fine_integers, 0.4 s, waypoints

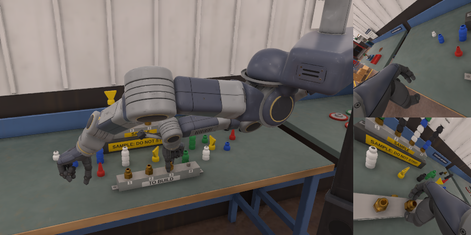R 483 114 909, 1 -1 -100, 60 -80 2, 39, tips 14 19 124, 24 73 125, 6 73 125, -10 42 58, -22 41 53. L 538 462 992, 0 0 -100, -94 -34 0, 38, tips 15 -20 124, 23 -74 125, 6 -73 125, -10 -40 66, -21 -39 60. Base. Camera -221 866 1555, 61 -68 -40, -74 -67 2
48346,11430,90936,29667,9821,118,3905,1409,1919,12388,2410,7301,12506,583,7348,12527,-990,4182,5838,-2222,4061,5288,53846,46160,99204,-25736,17999,-67,3842,1512,-2004,12396,2344,-7356,12517,573,-7337,12489,-981,-4008,6611,-2148,-3859,5962,0,0,0

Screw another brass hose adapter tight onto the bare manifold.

48309,11335,90906,22791,21432,148,4042,1439,1801,12386,2408,7386,12503,580,7438,12525,-986,4102,6431,-2176,3979,5782,53836,46089,99241,-25730,17995,-62,3882,1584,-1976,12396,2342,-7360,12515,575,-7342,12486,-988,-4007,6551,-2126,-3857,5970,-11,5,-1
